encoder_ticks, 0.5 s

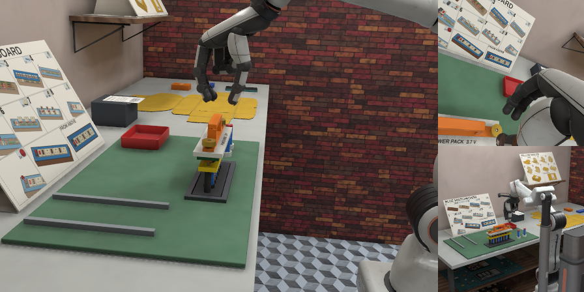R joints 5 -13 91 -34 79 -2, 540 -62 181, 0 1 -100, 91 -41 0, 36, tips 22 37 177, 33 95 178, 9 95 178, -14 57 94, -30 56 85. Torso joints 196. Base. Camera 439 895 368, 10 -95 -30, -99 -12 4
2103,1897,3087,1656,2948,2028,36,22,37,177,33,95,178,9,95,178,-14,57,94,-30,56,85,196,0,0,2048

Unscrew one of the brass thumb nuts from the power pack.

2021,1931,3066,1440,3070,2293,37,21,37,177,34,95,178,9,95,178,-14,57,94,-29,56,85,196,0,0,2048
